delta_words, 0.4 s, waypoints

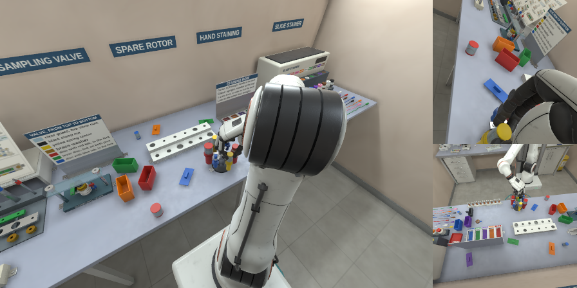R 61 554 492, -2 100 -2, -100 -2 -2, 18, tips 22 45 176, 34 84 178, 8 84 177, -15 61 79, -31 59 73. Base. Head -32 45. Camera 702, 0 70 71, 100 0 0

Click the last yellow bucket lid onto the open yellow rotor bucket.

R up 14 tipaway 0 close 15t504534487i497483493m500486494r500500500l501500500 B500500500
